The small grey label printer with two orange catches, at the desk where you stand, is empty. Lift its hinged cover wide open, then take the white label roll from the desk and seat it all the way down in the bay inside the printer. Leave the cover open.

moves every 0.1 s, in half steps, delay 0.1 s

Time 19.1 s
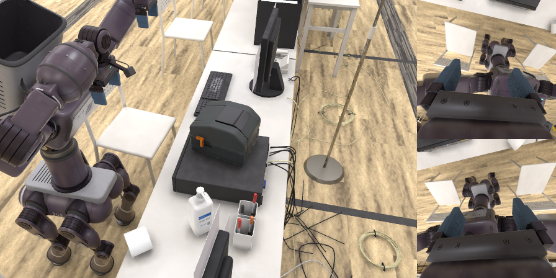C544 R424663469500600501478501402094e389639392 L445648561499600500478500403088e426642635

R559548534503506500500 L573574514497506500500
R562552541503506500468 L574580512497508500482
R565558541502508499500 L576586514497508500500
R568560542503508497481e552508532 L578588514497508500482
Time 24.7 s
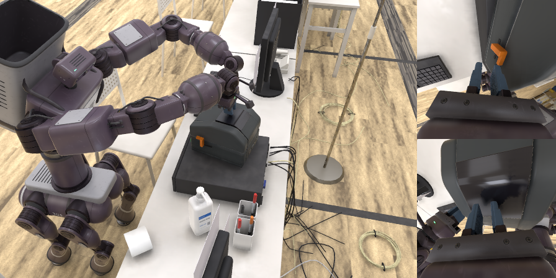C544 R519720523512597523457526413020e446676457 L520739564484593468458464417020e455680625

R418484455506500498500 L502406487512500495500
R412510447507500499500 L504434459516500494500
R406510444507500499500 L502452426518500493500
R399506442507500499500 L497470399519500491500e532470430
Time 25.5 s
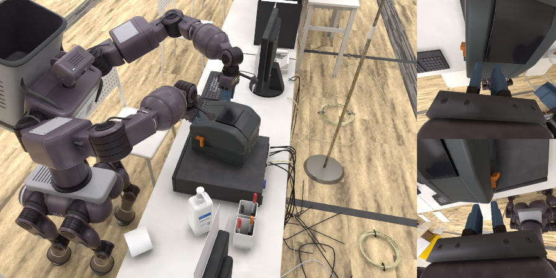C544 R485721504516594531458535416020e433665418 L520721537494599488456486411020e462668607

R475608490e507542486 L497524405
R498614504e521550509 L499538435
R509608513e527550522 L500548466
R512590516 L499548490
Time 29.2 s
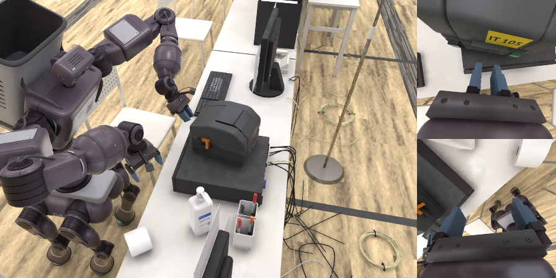C544 R445731446518598499426513434094e390662379 L478754544556577472456499410020e447678635

R439558421485520505500 L500526500
R446574428487520503500 L502512499
R459590440487520503500e481526487
R469600452487520503500
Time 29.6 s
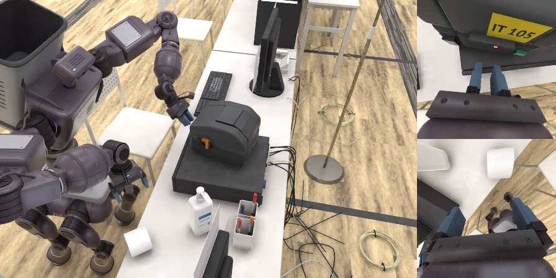C544 R432746429515598486416505445094e375669371 L478758544558577471455500411020e449682634

R482598468488518505500 L500504500
R490592479493512504500
R498570489496506501500
R499548496
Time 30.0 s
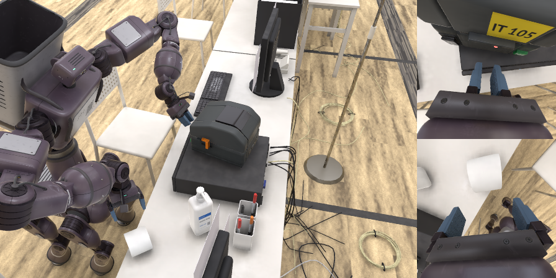C544 R429762424511597479412500453094e380674371 L478759544557577471455500411020e449682633

R502524499
hold
hold
R500502500
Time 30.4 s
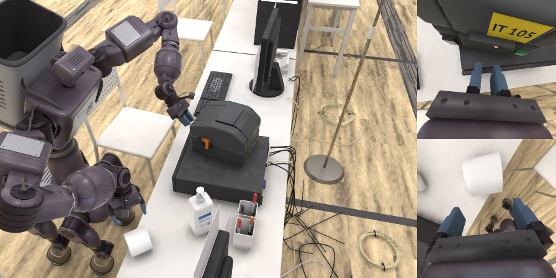C544 R429767423511597479412500453094e383677371 L478759544557577471455500411020e449682634

hold
R500502500
hold
L500502500
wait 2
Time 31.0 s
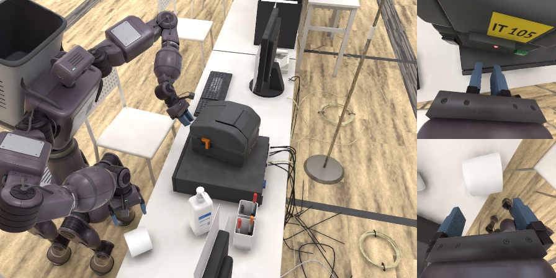C544 R429767424511597479412500453094e383677371 L478759544557577471455500411020e449682634

hold
R508508485 L512508495
R516516467 L525514489500498500500
R526526448e488502495 L531516484
R530532443e492504497 L531510484500498500500
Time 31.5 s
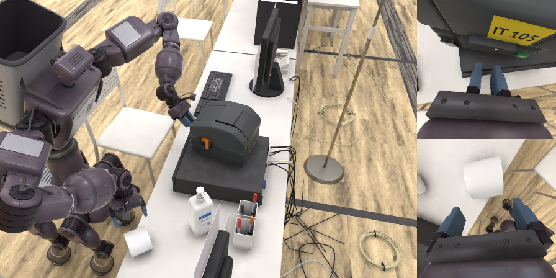C544 R431769419511597479412500453094e382677370 L481761543558577472456500410020e452683631

R526538451e500508497 L526496488
R517540464e508514501 L521480490
R509540479 L510462494
R508530488500500500460 L506444498
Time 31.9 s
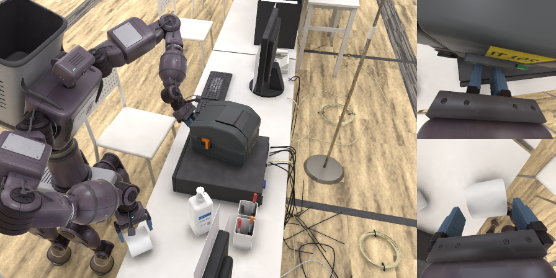C544 R436776410511597479412500453094e383679370 L486759540558577472456500410020e452682630

R503518495500500500460 L506420498
R500506497500500500460 L513402494e477444510
L524390487e479440503
L534390484e483448496
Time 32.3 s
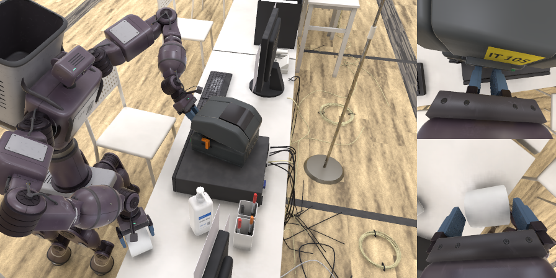C544 R436780409511597479412500453087e383680370 L487743539558577472456500410020e448672631

R500500500500500500460 L543392479e489454491
R500500500500500500490 L548398476e497460481
R500500500500500500490 L557404471e505464475
R500498500500500500490 L565408468e511468467
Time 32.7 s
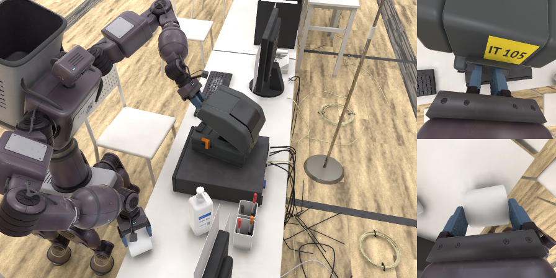C544 R436780409511597479412500453079e383680370 L495722535558577472456500410020e447664629

R501482502 L572414464e517470459
R503460500 L578422462e523476451
R501434502 L584432459e528480444
R501414502 L588440458e531486438
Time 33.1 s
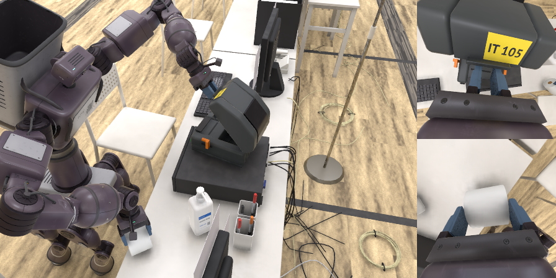C544 R437775409511597479412500453079e380677370 L510706528558577472457500410020e451658619

R503402503 L591450455e535490430
R504396505 L593460454e535498430
R505394506 L585472458e533504431
R507396508 L572482467e525506444
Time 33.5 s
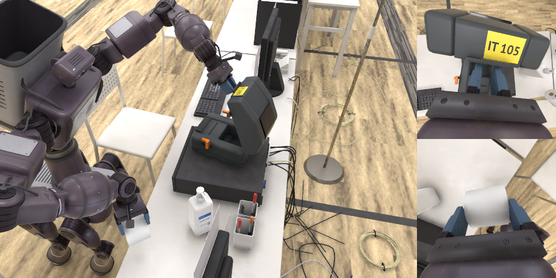C544 R437755410511597479412500453079e371672369 L528696519558577472457500410020e458658605

R508406512 L554490477499500498500e520506453
R509420513 L538496483
R510442512 L521500490
R508462509
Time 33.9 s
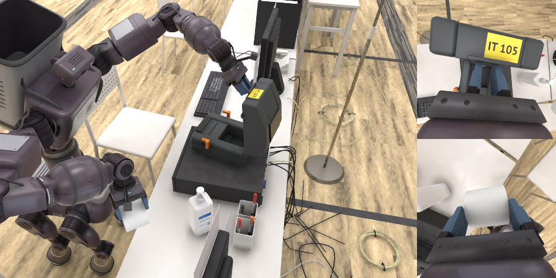C544 R439737412511597479412500453079e368668370 L538694515558577472456500410020e461659598

R505480506 L500500500500500500500
hold
hold
hold
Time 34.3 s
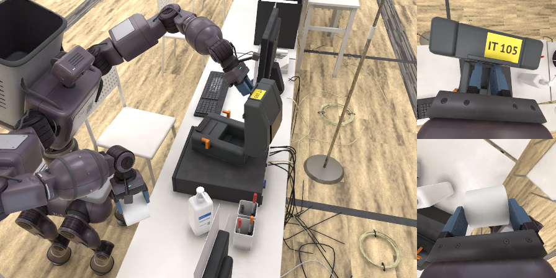C544 R439734413511597479412500453079e369668370 L538694514558577472456500410020e461659598

L500500500
R501486504 L490498506
R505468512 L472500514
R514446525499496498500 L452504531
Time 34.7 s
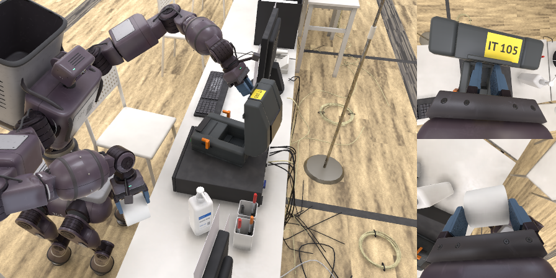C544 R440733413511597479412500453079e369667370 L538694515558577472456500410020e461659599

R521430540499492498500 L438506551
R533426559499486498500e547464523 L441510572501500502503e462496581
R544432575499484498500e567456535 L457510593502500506500e456498583
R552446587497482497500e582456543 L477512608506500513523e458504576
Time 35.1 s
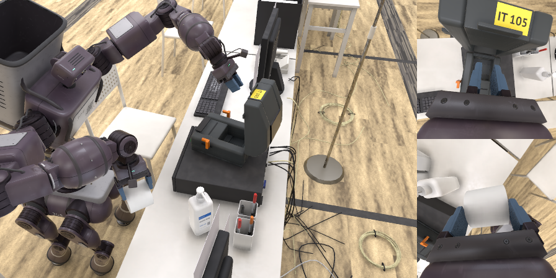C544 R445719423513597479415500447079e378661375 L526695526558577472456500410021e453658615

R556460595497480497500e590462549 L495514616510500521500e463510567
R555472597497480497500e592468558 L505516615511500525527e472514551
R560480599497480497500e592472563 L509512614512500526500e474512544
R558488601497482497500e590476567 L507510615514500525528e476510537
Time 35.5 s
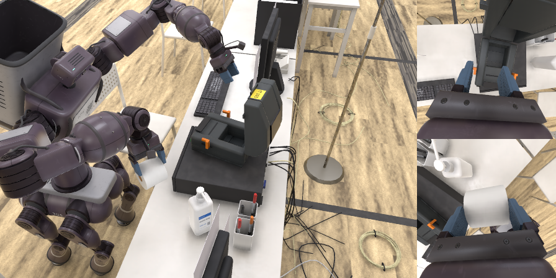C544 R456712441518596479423500437079e396654386 L525698548546586477457500410064e447660627

R557494602497480497500e587480573 L507510615514500525500e479510531
R558498601499480498500e582486577 L509512608513500524516e484508524
R561498601499480498500e578492578 L509512596511500522500
R559498602499482496500e575496583 L504508578509500516500
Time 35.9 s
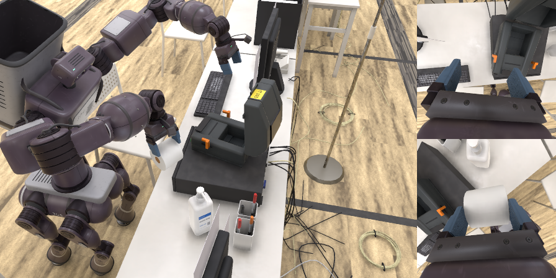C544 R468711462521596480432500427079e413651401 L527700571531594485456500410094e443662632

R557498602499482496500e569498586 L502506557506500513500
R559498602497480497500e563500588 L503504534504500507500
R561498601499480498500e559506589 L502502514
R558496601497480497500e553508592
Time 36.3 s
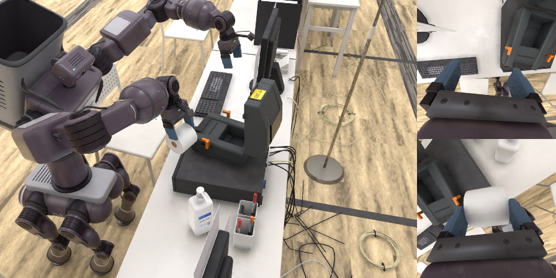C544 R478711480525595482440500420079e424651414 L527702581523597488456500410094e443663633

R558496601499482496500e549510596
R560498599499482496500e544514597
R561500601499486498500e540520598
R560502599499490498500e537524603
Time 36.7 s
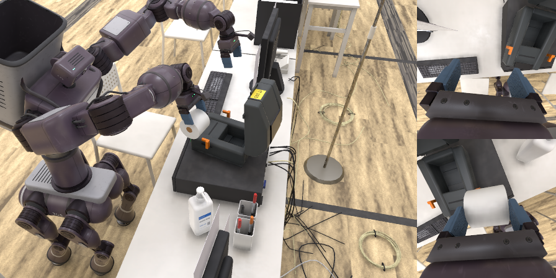C544 R491711503529594484453500412079e436654438 L527702581524597489456500410094e443663633

R561506598e532530610
R562514589e525536605
R560522575e520540596
R549530553e515540575
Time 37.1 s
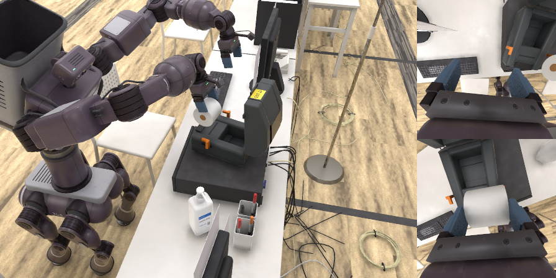C544 R503713522530594485455500411079e441661460 L527701581524596488456500410094e443663633

R538528531
R523516514
hold
hold
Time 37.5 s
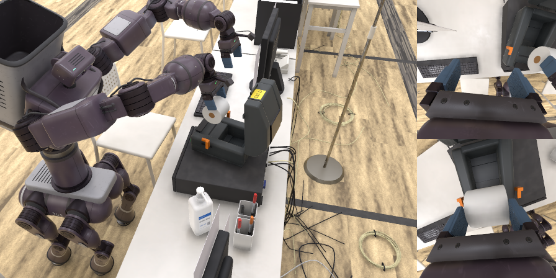C544 R509718529530594485455500411079e443665467 L527701581524596488456500410094e443662633

R503500497
R502498499
hold
hold
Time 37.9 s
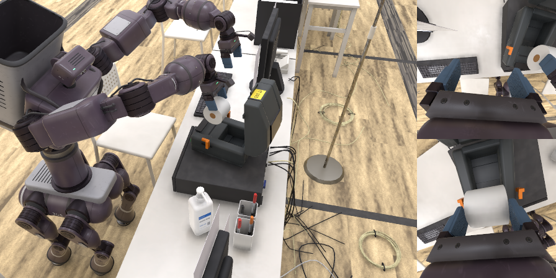C544 R510719529531594485455500411079e443666467 L527702581524596488456500410094e443662633

L500498500
R499496498 L500498500
hold
hold
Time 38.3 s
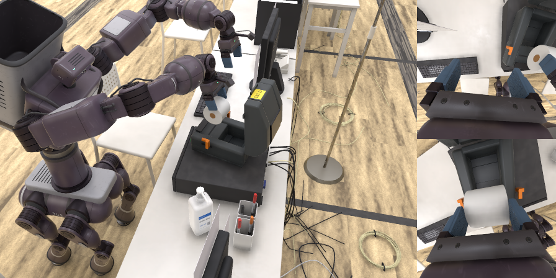C544 R510718528531594485455500411079e443666467 L527701581524597488456500410094e443662633

hold
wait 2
Re505510496
Re508520493 L498498501
Re508526491
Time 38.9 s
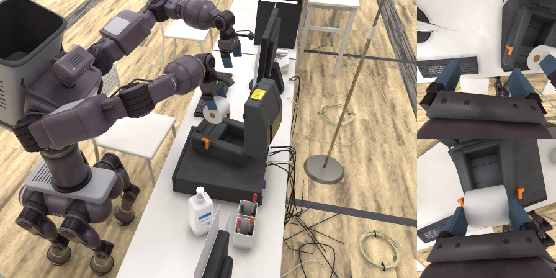C544 R510718528531594485455500411079e443668466 L527701581524597488456500410094e443662633

R509502495
R524512487
R547526478500498500500
R569540467
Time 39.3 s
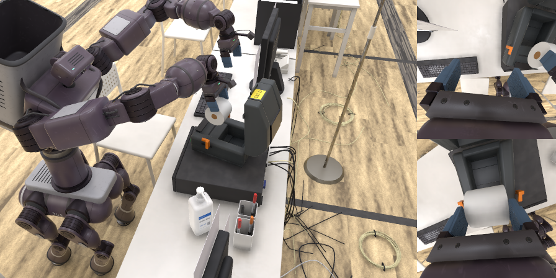C544 R514721526531594485456500410079e445672466 L527701581524596488456500410094e442662633

R579552460
R575570461
R557584471
R534592484e506572516
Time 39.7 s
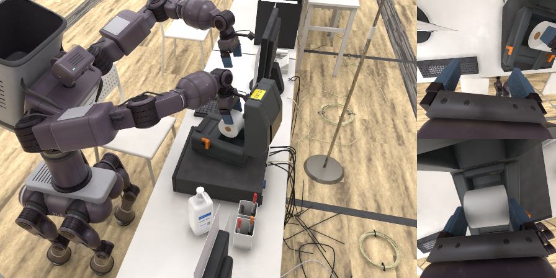C544 R529734519530594485456500410079e446685472 L527701581524596488456500410094e442662633

R513584494e505566503
R502566499
R500544500
R498530501
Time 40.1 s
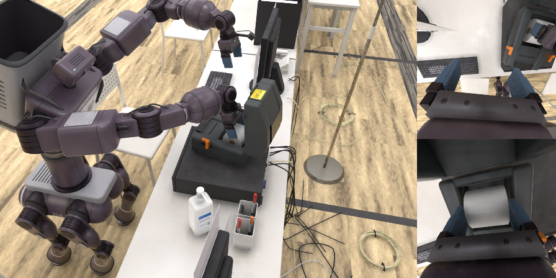C544 R530748518531594485456500410079e447694473 L527701581524597489456500410094e443663633

R498524501
L502504499
hold
R500510500
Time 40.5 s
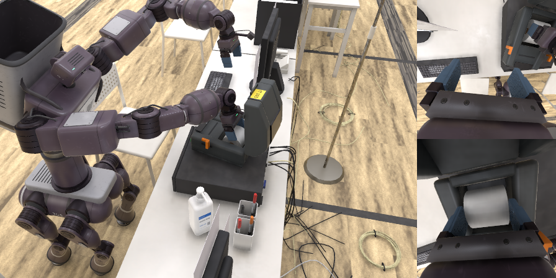C544 R530750518531594485456500410079e447696474 L527701581524596488456500410094e443662633

hold
R500512500501500502510
R500512500500500500504
R500510500
R498494501
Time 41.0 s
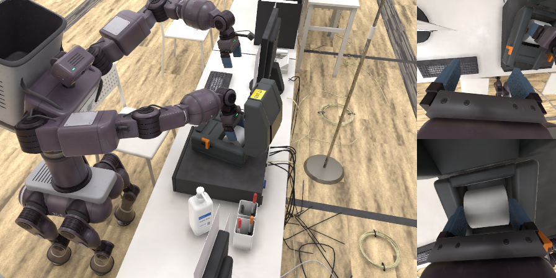C544 R530751518531594485456500410082e447697474 L527701581524597489456500410094e443663633

R497472500
R487444506
R472424514500500500510 L498494501500500500500
R453422522
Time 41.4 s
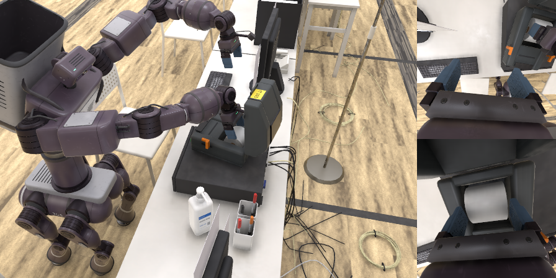C544 R529744519531594485456500410083e447690470 L527701581524596488456500410094e442662633

R440428528
R433432532
R430430532
R436436529
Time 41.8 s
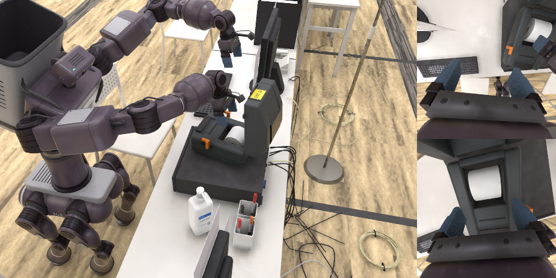C544 R517729525531594485456500410093e446679464 L527701581523597489456500410094e443662633

R444446527
R459462520
R472474514
R485486507
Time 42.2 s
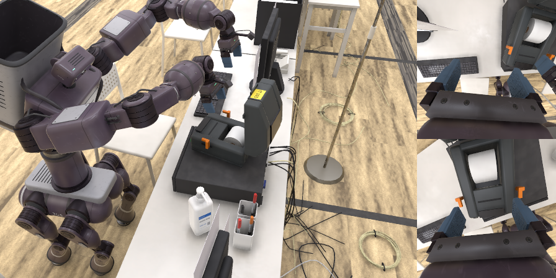C544 R507719529531594485456500410093e445673463 L527701581523597489456500410094e443662633

L499500498
hold
hold
hold
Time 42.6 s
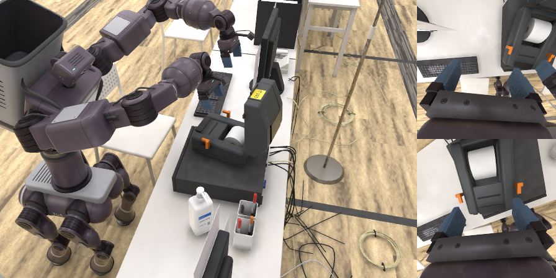C544 R505718530530594485456500410093e445672463 L527701581523597489456500410094e443663633

hold
hold
hold
hold
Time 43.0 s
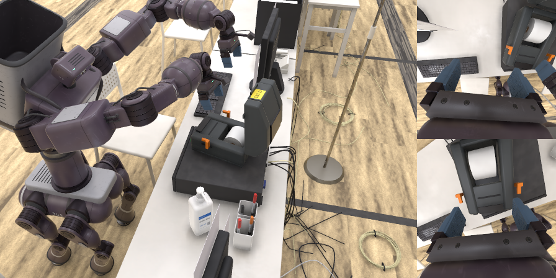C544 R505718530530594485456500410093e445672463 L527701581523597489456500410094e443662633

R500502500
hold
hold
hold
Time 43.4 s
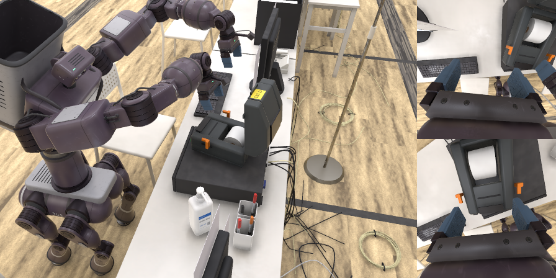C544 R505718530530594485456500410093e445672463 L527701581523597489456500410094e443662633

done
